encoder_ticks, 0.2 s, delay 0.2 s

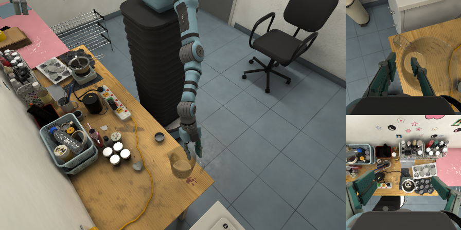R joints 85 0 46 0 -111 0, 612 -212 532, 33 0 -94, 0 -100 0, 120. L joints 25 44 33 22 -49 47, 349 667 135, 15 44 -88, 96 -27 3, 36. Torso joints 487. Camera 668 895 976, -38 -44 -82, -76 65 0
3011,2048,2568,2048,786,2049,120,2331,2548,2419,2297,1490,2578,36,487

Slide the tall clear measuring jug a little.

3011,2048,2568,2048,786,2049,120,2336,2547,2410,2296,1494,2574,0,487
